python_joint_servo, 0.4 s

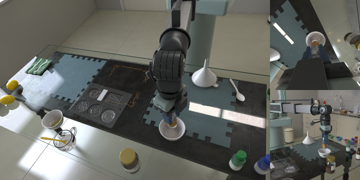R joints -18 92 170 170 0 -92 -61, 849 254 117, 0 0 -100, 98 -19 0, 31. Camera 1136 413 628, -47 -48 -74, -55 82 -18
arm.servo_j([-0.308, 1.612, 0.170, 0.170, 0.001, -1.612, -1.070])
arm.gripper.move(0.031)

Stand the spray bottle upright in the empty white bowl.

arm.servo_j([-0.308, 1.608, 0.171, 0.171, 0.001, -1.605, -1.070])
arm.gripper.move(0.028)
